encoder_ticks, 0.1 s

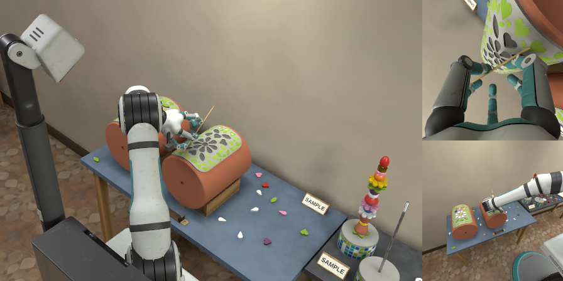R joints -51 37 89 -63 61 18, 610 372 288, 70 -37 -61, 39 91 -11, 49, tips 0 -17 141, 38 1 144, 23 33 146, -23 33 146, -38 1 144. Torso joints 649. Base. Camera -403 -521 1298, 62 50 -61, 65 -76 4
1466,2474,3062,1330,2741,2256,49,0,-17,141,38,1,144,23,33,146,-23,33,146,-38,1,144,649,0,0,2048

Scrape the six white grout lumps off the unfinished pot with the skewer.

1464,2485,3048,1330,2745,2252,34,0,9,118,38,-12,146,23,33,146,-23,33,146,-38,-12,146,649,0,0,2048
